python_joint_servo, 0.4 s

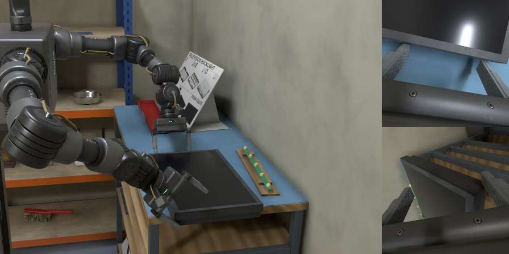R joints 69 82 -102 122 -11 -30 -1, 505 -427 879, 73 16 -66, -64 -16 -75, 110. L joints 85 21 -102 94 -48 1 -104, 531 20 858, 3 -49 -87, -100 -6 0, 110. Torso joints 721. Camera 263 -1584 1519, 19 93 -33, 98 -19 3
right.servo_j([1.213, 1.431, -1.780, 2.123, -0.187, -0.518, -0.015])
right.gripper.move(0.110)
left.servo_j([1.479, 0.368, -1.789, 1.647, -0.829, 0.026, -1.823])
left.gripper.move(0.110)
torso.move(0.721)

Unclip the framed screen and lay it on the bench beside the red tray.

right.servo_j([1.277, 1.427, -1.726, 2.025, -0.391, -0.414, 0.101])
right.gripper.move(0.070)
left.servo_j([1.518, 0.374, -1.807, 1.681, -0.877, -0.028, -1.804])
left.gripper.move(0.043)
